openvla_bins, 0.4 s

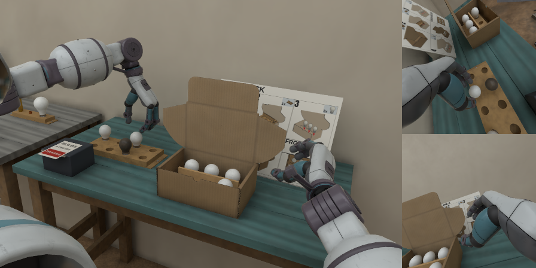R 216 69 874, -41 6 91, 70 -62 35, 60, tips 21 18 153, 30 98 155, 6 98 154. L -229 -39 1252, -33 82 46, -88 -44 16, 42, tips 21 -27 153, 34 -89 155, 9 -89 154. Base. Camera 561, 3 -92 -38

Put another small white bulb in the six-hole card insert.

128 128 128 128 128 128 128 128 128 128 128 128 128 128 128 128 128 145 135 128 128 128 100 128 129 128 127 125 128 128 125 128 128 128 128
